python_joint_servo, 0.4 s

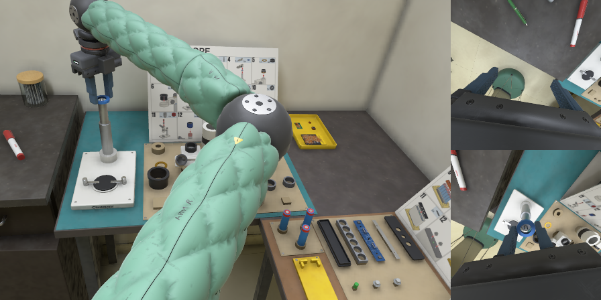R joints 98 24 -90 75 96 -95 -7, 924 -54 216, 0 0 -100, 85 -52 0, 37. L joints 90 53 -71 117 -82 106 -85, 671 239 254, 0 0 -100, 50 -87 0, 110. Torso joints 562. Camera 117 -381 680, 81 0 -59, 7 -99 10
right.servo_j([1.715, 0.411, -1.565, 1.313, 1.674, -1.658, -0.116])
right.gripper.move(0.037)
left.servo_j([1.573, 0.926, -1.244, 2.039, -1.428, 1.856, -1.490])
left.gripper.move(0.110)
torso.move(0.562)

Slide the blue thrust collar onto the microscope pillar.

right.servo_j([1.708, 0.414, -1.566, 1.319, 1.668, -1.653, -0.114])
right.gripper.move(0.030)
